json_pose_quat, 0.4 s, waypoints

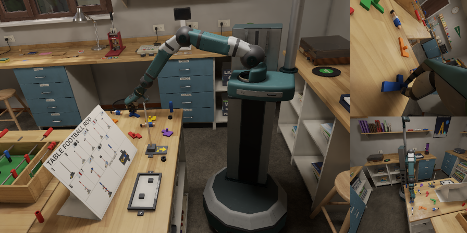R 96 -698 830, -28 -13 -95, 43 -90 0, 2, tips 15 34 124, 16 58 126, 6 44 70. Base. Camera 1312 106 1608, -79 -34 -51, -34 93 -9
{"arm": {"position": [0.096, -0.698, 0.830], "rotation": [0.036, 0.964, 0.217, -0.152], "gripper": 0.002, "thumb": [0.015, 0.034, 0.124], "index": [0.016, 0.058, 0.126], "middle": [0.006, 0.044, 0.070]}, "base": [0.000, 0.000, 0.000]}

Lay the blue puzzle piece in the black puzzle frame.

{"arm": {"position": [0.096, -0.698, 0.847], "rotation": [0.015, 0.986, 0.138, -0.090], "gripper": 0.000, "thumb": [0.015, 0.037, 0.124], "index": [0.016, 0.055, 0.125], "middle": [0.006, 0.044, 0.069]}}
